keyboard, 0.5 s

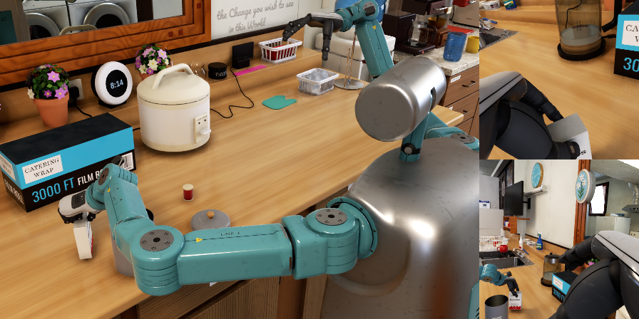R 189 368 1298, -42 62 -66, -89 -43 16, 96, tips 15 -12 123, 21 106 124, 4 106 125. L -378 722 978, -10 87 49, 98 0 21, 12, tips 15 -28 124, 15 -67 125, 7 -44 69. Camera 827, 1 49 87, 100 -2 0

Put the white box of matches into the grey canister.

L> d24 r96 s6 q1 x12 middle 0 0 -5
